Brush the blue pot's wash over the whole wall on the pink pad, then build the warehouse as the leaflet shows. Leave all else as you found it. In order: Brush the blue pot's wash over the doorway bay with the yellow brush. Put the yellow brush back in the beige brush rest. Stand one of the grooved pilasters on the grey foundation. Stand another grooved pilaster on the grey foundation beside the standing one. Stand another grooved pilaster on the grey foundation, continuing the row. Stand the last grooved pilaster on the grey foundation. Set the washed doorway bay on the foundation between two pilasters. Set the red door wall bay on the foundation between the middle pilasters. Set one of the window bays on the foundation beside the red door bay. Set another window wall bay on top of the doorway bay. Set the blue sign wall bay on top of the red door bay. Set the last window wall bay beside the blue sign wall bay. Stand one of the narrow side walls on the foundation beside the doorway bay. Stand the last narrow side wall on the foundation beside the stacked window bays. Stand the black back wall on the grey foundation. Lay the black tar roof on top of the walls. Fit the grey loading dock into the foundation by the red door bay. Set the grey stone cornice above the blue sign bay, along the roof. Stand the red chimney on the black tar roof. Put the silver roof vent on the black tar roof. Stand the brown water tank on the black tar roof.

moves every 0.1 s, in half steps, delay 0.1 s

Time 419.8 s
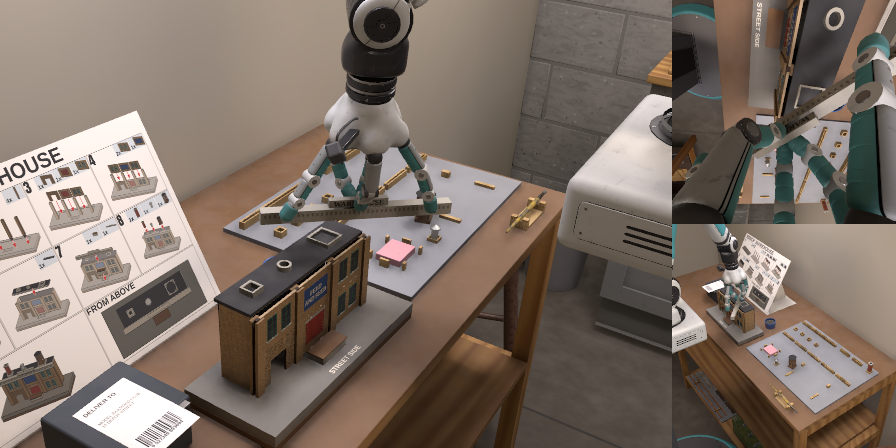C530 R507618478497599512475488596006t500490646i600468640m507510646r494509647l411471645e573476464

R492494467498462499500
R492498467498462499500
R489502467500462500500
R486504468500462500500
R485508469500462500500
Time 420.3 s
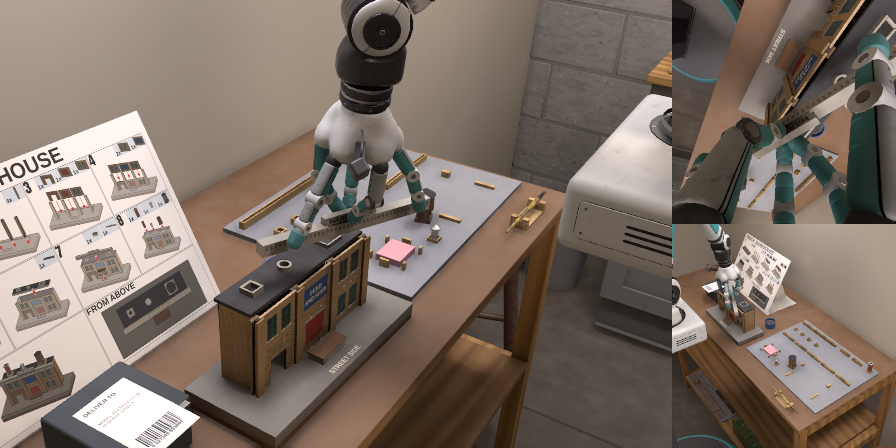C530 R503618468493599510439488578006t500490646i600468640m507510646r494509647l411471645e572476460

R483512473500462500500
R480518473500464500500
R478526476500466500500
R475532479499478502500
R477534483
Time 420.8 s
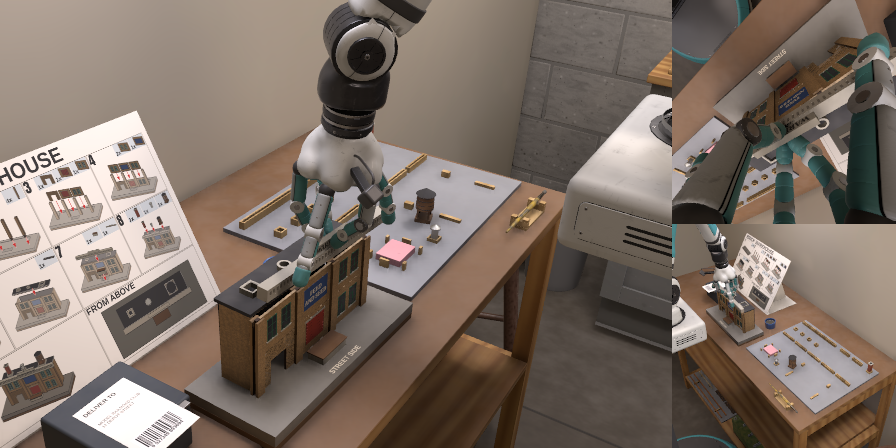C530 R497624460491599507418488556006t500490646i600468640m507510646r494509647l411471645e564481458

R486520492
hold
Rt500514491m493485489r506483489
R504498501
hold
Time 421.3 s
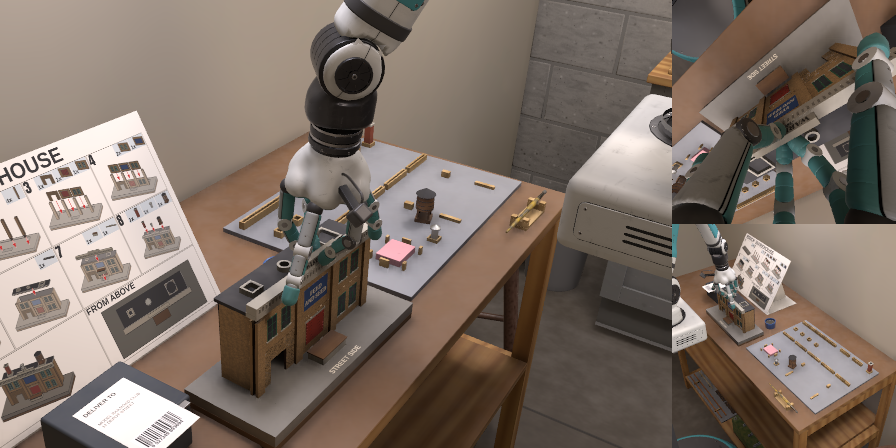C530 R495627459490599507418488556006t500489646i600468640m507509646r494509647l411471645e561482457

hold
R503498502m494486491
hold
hold
hold
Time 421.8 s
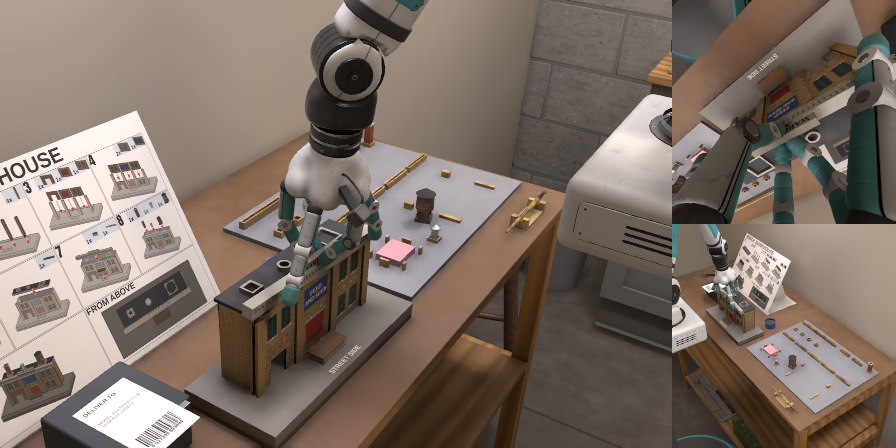C530 R495627459490599507418488556005t500488647i600468640m506508645r493508647l411471645e561482458

R504488501500498497500m496487492r507485489
R504480501498494496500
R502484501498494496500
R500496503498496496500
R500508503498496496500
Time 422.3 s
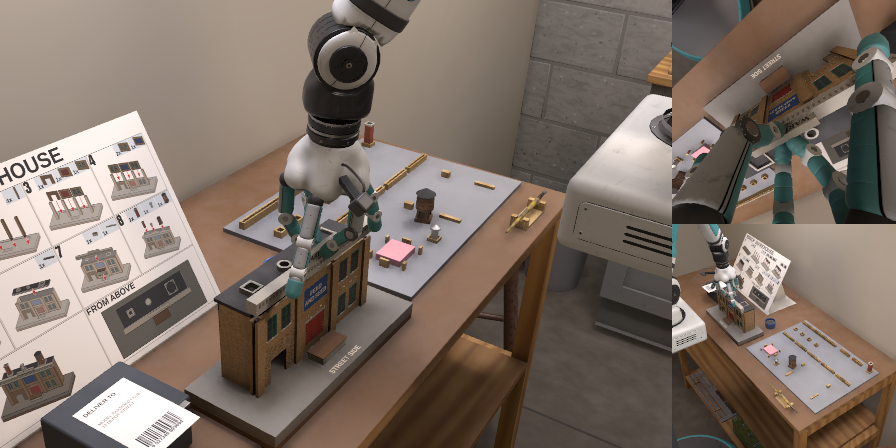C530 R495625460493600505416491553005t500488647i600468640m506508645r493508647l411471645e562482458

R502514501500496497500
hold
R503502500500498500500
hold
hold
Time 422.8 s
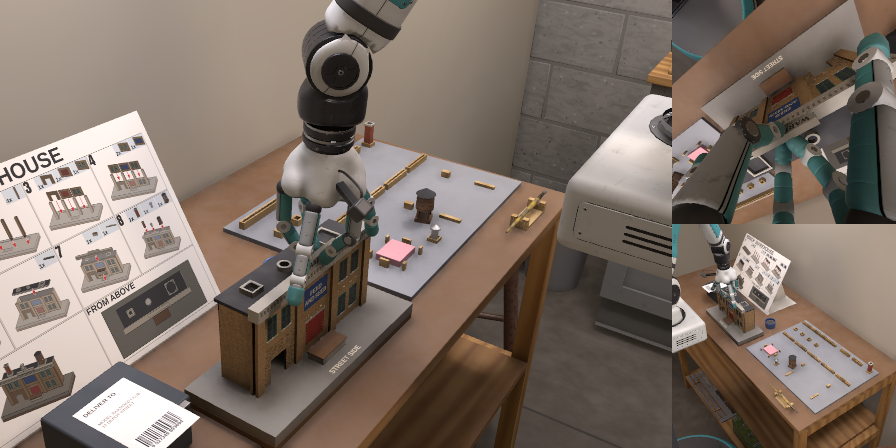C530 R495627460495600505414493551005t500488647i600468640m506508645r493508647l411471645e560483458

hold
R502500501497500500500
R502502501496498502500
R504504501496498502500
R504504501t499516490m497487492
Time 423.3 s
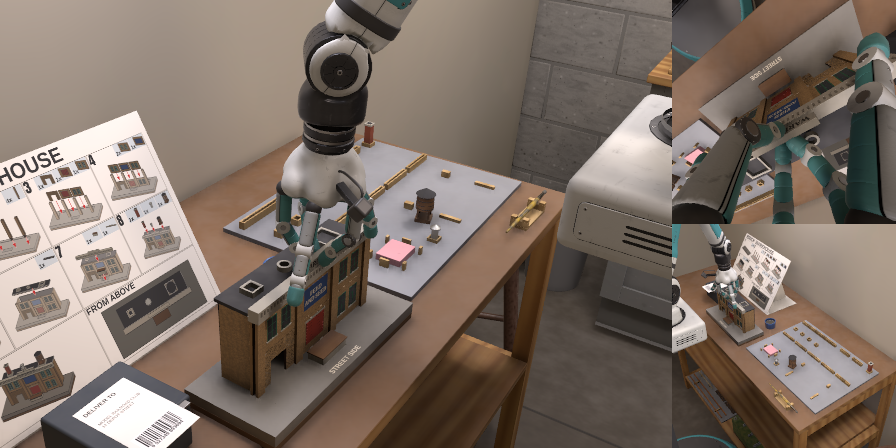C530 R494628460494600503414493550005t500488647i600468640m506508645r493508647l411471645e559483459

R503504500
R502504501
R502506501
R503506502
hold
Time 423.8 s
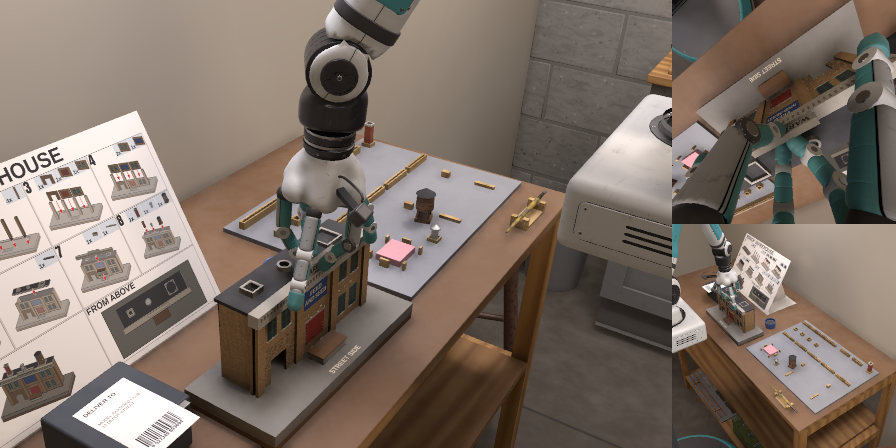C530 R494630460494600503414493550006t500488647i600468640m506508645r493508646l411471645e558484459

hold
hold
hold
Rt500508496m499493497r503492495
Rt500499500m500499500r500499500
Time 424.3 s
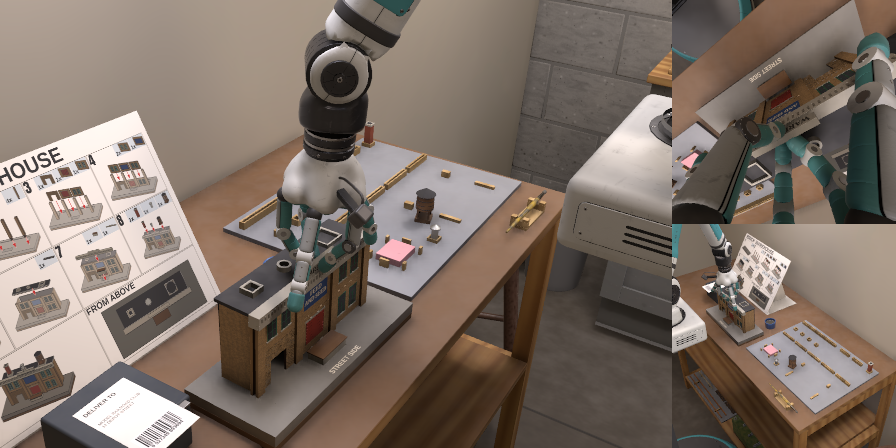C530 R494630460494600502414493550006t500488647i600468640m506508645r493508647l411471645e558484459

Rm500501500r500501500
R503500500m501501500r499501500
Rt500500499r499501500
Rt500499500m501501500r499501500
Rt500495500i501500499m503504500r497504500l498499499
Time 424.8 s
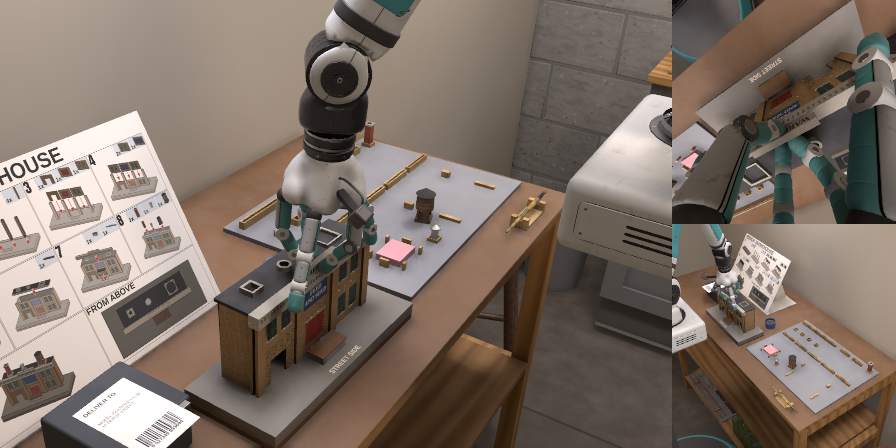C530 R494630460494600503414493550010t500486647i600468640m507510646r492510647l411471645e558485459

Rt500491500i507498495m507508500r495508500l488496493
Rt500489499m507509500r494509499l485495491
Rt500493500i508497493m505506501r496507500l485495490
Rt500497500i507497494l488496491
Ri506498494l491497492
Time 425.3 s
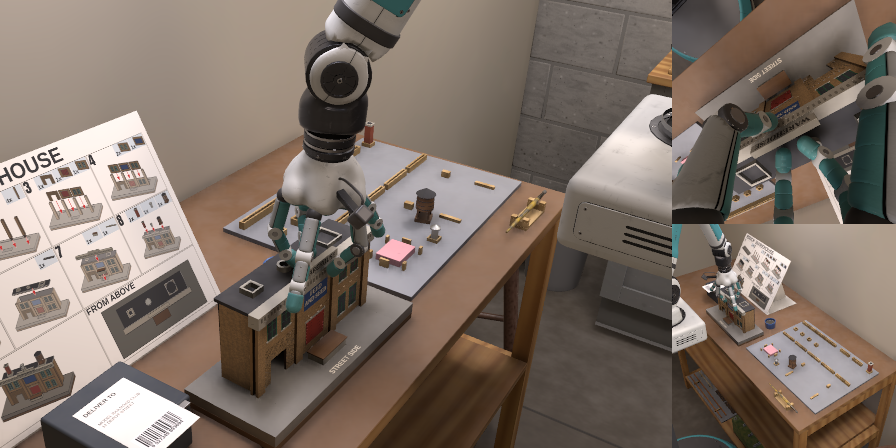C530 R494630460494600503414493550031t500475646i608465633m514519646r486519646l394466635e558485459

R502494501t500501500l493498494
R502488501
R504480501
R504470501i502499498
R503466500i502499498
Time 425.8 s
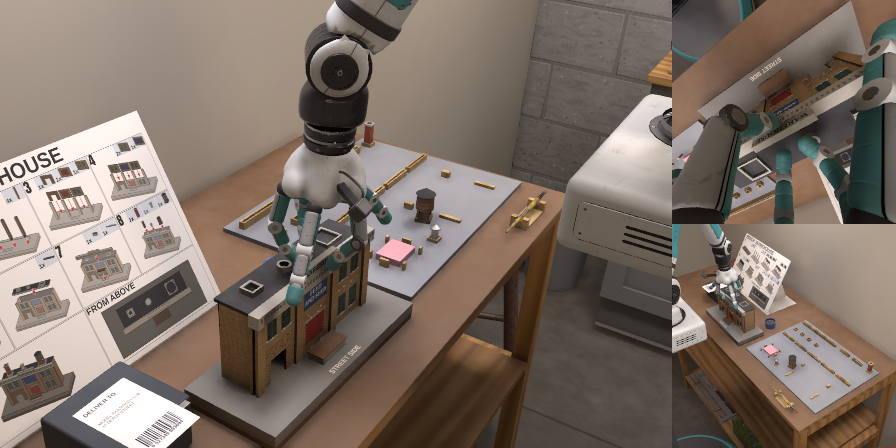C530 R494626460494600503414493550031t500476646i608465633m514519646r486519647l388464629e560483459

R503470500
R503480502
hold
hold
R503498500
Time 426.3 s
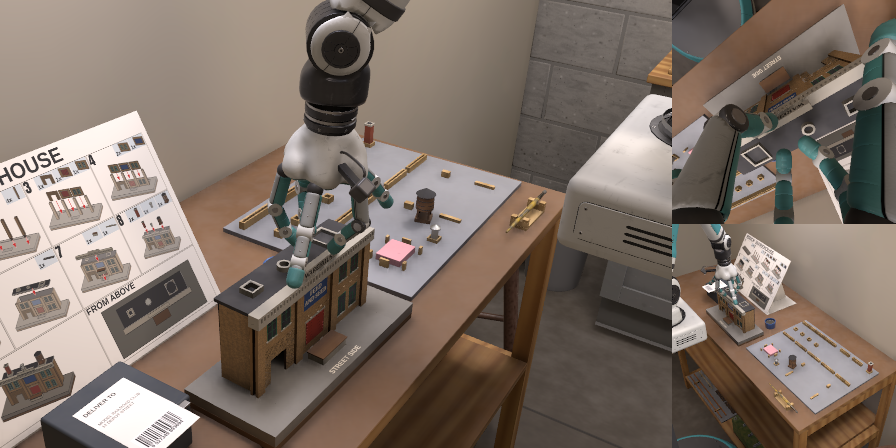C530 R494622460494600502414493550031t500476646i608465634m514519646r486519647l388464629e563481459

hold
hold
Rt500499500i506498494m500501500
Rt500490503i502499497m505508503r494508503l503501503
Rt500470506i493502504m518525506r482525506l512503509
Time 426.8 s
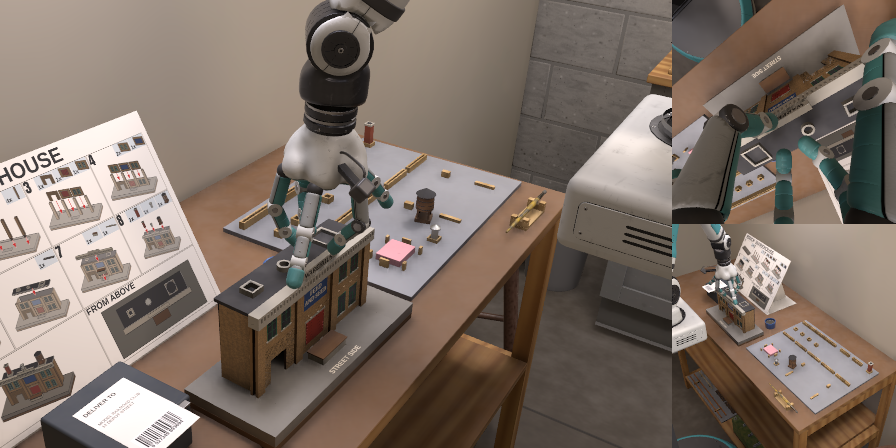C530 R494622460494600503414493550035t500474647i608465633m515521647r485520647l388464630e563481459

Rt500448504i483506511m531542504r469542504l521506515
Rt500448498i480507511m533545497r467545497l523507514
Rt500465495m524533494r477533494l517506510
Rt500480494m512517494r488517494
hold
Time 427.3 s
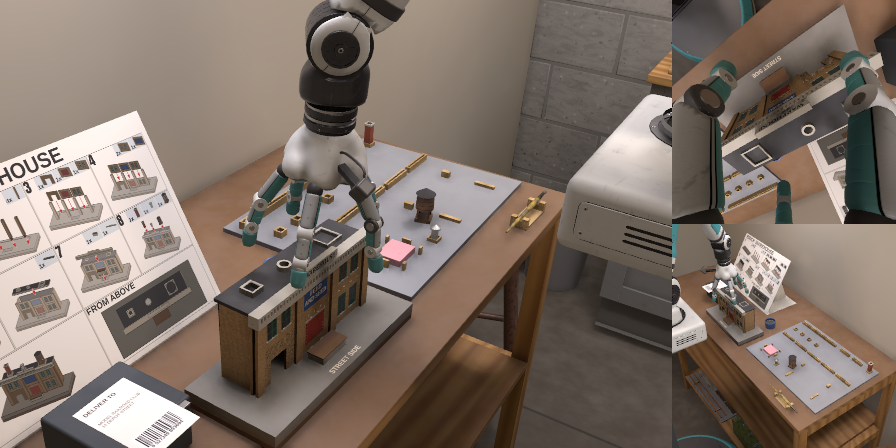C530 R494622460494600503414493550158t500413648i585472647m552571648r449571648l413472646e563481459

hold
Rt500500499l501500500
R504496505t500506500i498500500m499499500r501499500l502500500
R506490522t500509500i495502500m497496500r503496500l505501500
R512480544t500511501i492503500m495493500r505493500l508503500
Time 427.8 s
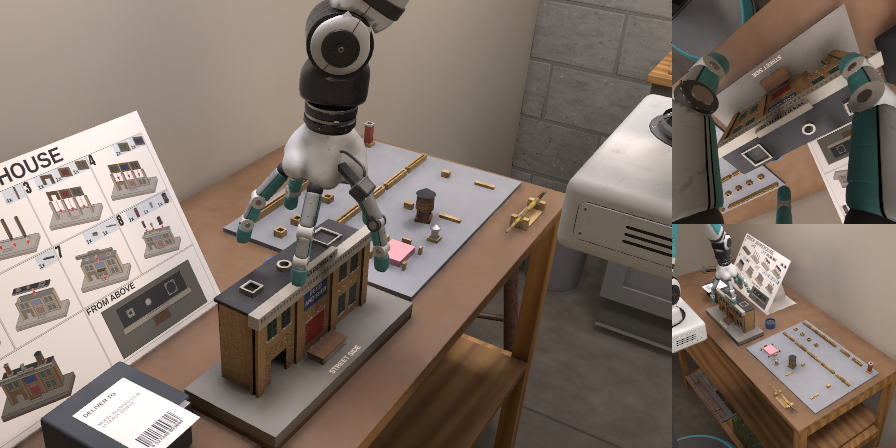C530 R495621461494600503414493550158t500414646i583473647m551571647r449571647l417473647e564480460

R518472570500502503500t500511500i490503500m494492500r506492500l509503500
R521472590502504504500t500508500i490503500m494492500r506492500l510503500
R521476600t500506500i490503500m494492500r506492500l510503500
R523484601503502502500t500504500i490503500m494491500r506491500l510503500
R522490603505504504500t500504500i489503500m494491500r506491500l510503500
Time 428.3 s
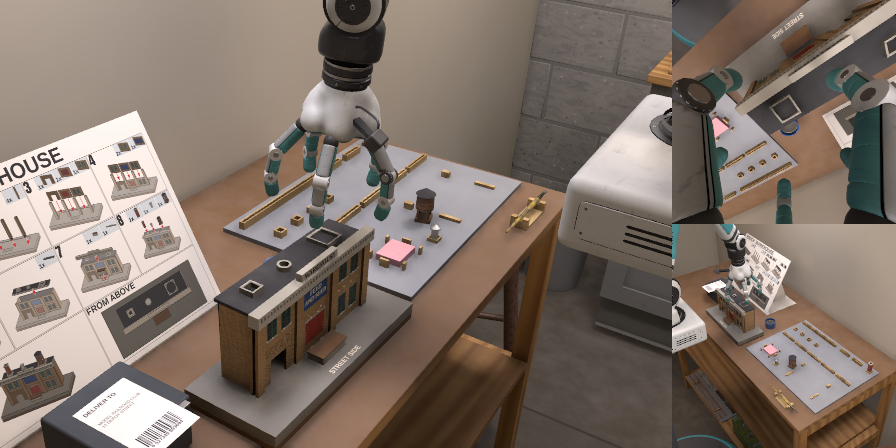C530 R499615485491600503415491552128t500427647i568478647m542558647r458558647l432478647e571477468

R522496603505504504500t500505500i489503500m493491500r506491500l510503500
R522502603505504504500t500507500i489504500m493491500r506491500l510503500
R523506604506504505500t500508500i489504500m493491500r507491500l510503500
R523510604505504506500t500508500i489504500m493491500r507491500l510504500
R523512604504504505500t500508500i489504500m493491500r507491500l510504500
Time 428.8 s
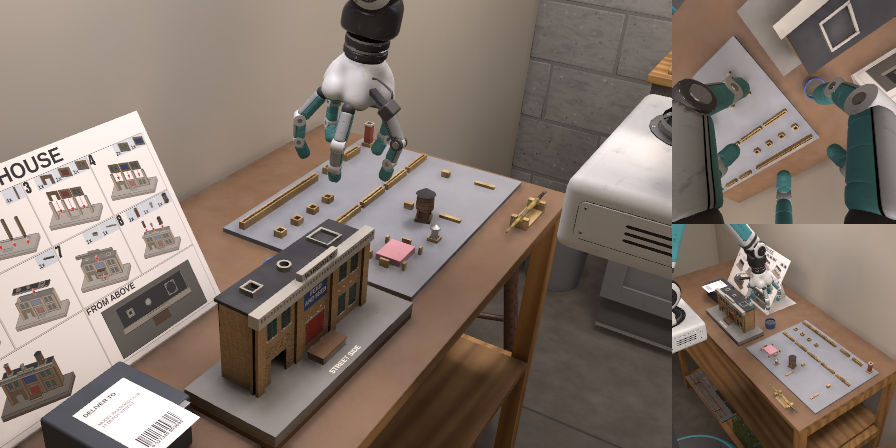C530 R505617513487599507418485555100t500437647i552483647m533545647r467545647l446482647e573478478

R523514604505506504500t500508500i489504500m493490500r507491500l511504500
R523516601505506504500t500509500i489504500m493490500r507490500l511504500
R523516601506504505500t500509500i488504500m493490500r507490500l512504500
R523516601505504506500t500510500i488504500m493490500r507490500l512504500
R523518601504504505500t500511500i488503500m493490500r507490500l512504500
